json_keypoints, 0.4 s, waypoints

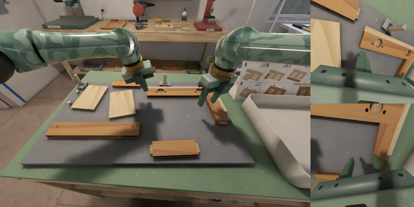R 504 -206 93, 0 3 -100, 33 -94 -2, 49. L 587 44 93, 19 -23 -96, 9 -96 25, 0. Base. Head 0 47. Camera 188 0 416, 69 0 -73, 0 -100 0
{"right": {"points": [504.3, -209.3, 213.0, 492.9, -173.5, 93.9, 515.6, -239.0, 92.2]}, "left": {"points": [564.4, 71.3, 208.0, 588.1, 34.5, 95.9, 586.3, 53.8, 90.9]}, "base": [0.0, 0.0, 0.000], "head": [0.000, 0.813]}

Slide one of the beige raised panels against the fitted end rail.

{"right": {"points": [537.4, -97.5, 212.3, 527.9, -82.5, 93.2, 543.9, -94.5, 92.1]}, "left": {"points": [550.5, 187.5, 209.7, 563.7, 152.1, 95.3, 560.1, 171.7, 90.7]}, "base": [0.1, 0.0, 0.001]}
